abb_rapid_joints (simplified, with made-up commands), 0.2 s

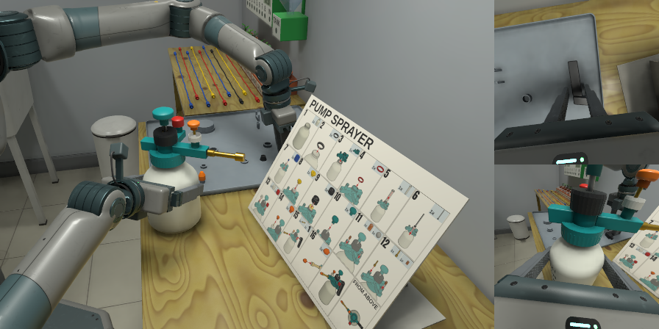R joints 56 23 -76 119 -118 38 -1, 457 189 93, 2 91 -42, 100 -2 0, 117. L joints 92 59 -104 92 81 -74 67, 654 464 37, 14 9 -99, 52 -85 0, 39. Torso joints 630. Base. Camera 836 -485 593, -25 82 -51, 96 29 0
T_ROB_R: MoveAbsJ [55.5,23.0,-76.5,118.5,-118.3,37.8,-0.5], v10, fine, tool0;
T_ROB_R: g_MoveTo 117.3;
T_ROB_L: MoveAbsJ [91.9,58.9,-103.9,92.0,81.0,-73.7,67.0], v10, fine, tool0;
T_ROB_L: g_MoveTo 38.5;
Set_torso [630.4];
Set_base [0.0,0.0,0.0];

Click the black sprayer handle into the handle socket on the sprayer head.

T_ROB_R: MoveAbsJ [55.5,22.9,-76.5,118.4,-118.2,37.8,-0.6], v10, fine, tool0;
T_ROB_R: g_MoveTo 107.5;
T_ROB_L: MoveAbsJ [90.5,58.9,-104.1,92.0,79.8,-72.1,67.5], v80, fine, tool0;
